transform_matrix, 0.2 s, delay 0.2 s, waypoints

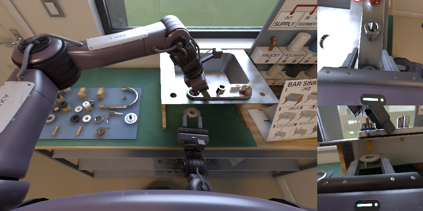R 441 -139 173, 98 -9 18, -10 -100 1, 45. L 501 -193 240, 0 -57 -82, -100 -1 0, 57. Base. Head 0 53. Camera 128 -1 645, 60 0 -80, 0 -100 0
right matrix: -0.182 -0.095 0.979 0.441 0.025 -0.995 -0.092 -0.139 0.983 0.008 0.184 0.173; gripper: 0.045
left matrix: 0.011 -1.000 0.004 0.501 -0.821 -0.011 -0.571 -0.193 0.571 0.003 -0.821 0.240; gripper: 0.057
base: 0.000 0.000 0.000
head: 0.001 0.925

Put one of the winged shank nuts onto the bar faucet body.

right matrix: -0.182 -0.147 0.972 0.487 0.034 -0.989 -0.143 -0.142 0.983 0.007 0.185 0.169; gripper: 0.035
left matrix: 0.009 -1.000 0.005 0.501 -0.820 -0.010 -0.572 -0.193 0.572 0.001 -0.820 0.239; gripper: 0.047
base: 0.000 -0.001 0.000
head: 0.004 0.914
